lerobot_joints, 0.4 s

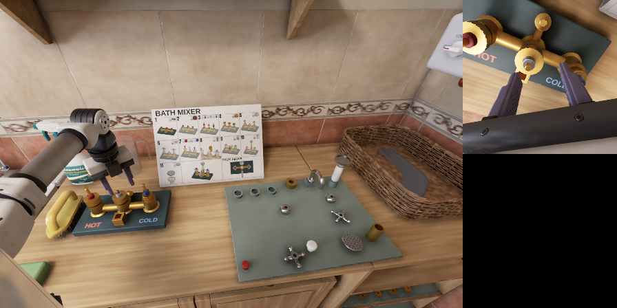R joints -107 100 89 79 81 93 137, 474 548 1013, 0 1 -100, 94 -34 0, 51. Torso joints 667. Base. Head 28 37. Camera 246 41 1473, 70 37 -61, 47 -88 0
{"j1.pos": -106.7, "j2.pos": 100.0, "j3.pos": 88.8, "j4.pos": 78.7, "j5.pos": 80.8, "j6.pos": 92.9, "j7.pos": 137.4, "grip.pos": 47, "t1.pos": 667.3, "forward.pos": 0.0, "left.pos": 0.0, "turn_left.pos": 0.0, "pan.pos": 27.9, "tilt.pos": 37.3}

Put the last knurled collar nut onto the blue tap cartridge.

{"j1.pos": -102.4, "j2.pos": 103.4, "j3.pos": 86.8, "j4.pos": 86.6, "j5.pos": 77.0, "j6.pos": 93.6, "j7.pos": 113.4, "grip.pos": 56, "t1.pos": 667.2, "forward.pos": -0.1, "left.pos": -0.1, "turn_left.pos": 0.0, "pan.pos": 27.8, "tilt.pos": 37.3}
